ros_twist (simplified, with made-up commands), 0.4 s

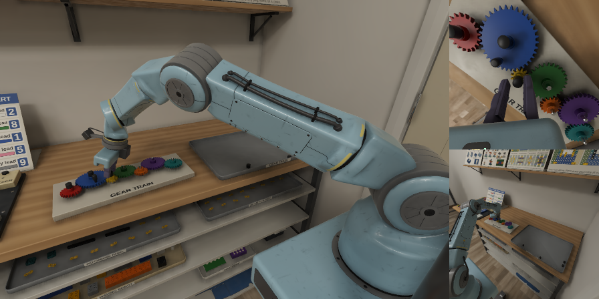R 644 432 67, 15 26 -95, 86 -50 0, 24. Camera -67 413 455, 79 -42 -45, -47 -88 1

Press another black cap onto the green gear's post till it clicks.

twist: {linear: {x: -0.010, y: -0.044, z: 0.056}, angular: {x: 0.00, y: 0.00, z: 0.00}}
gripper: {position: 0.024}
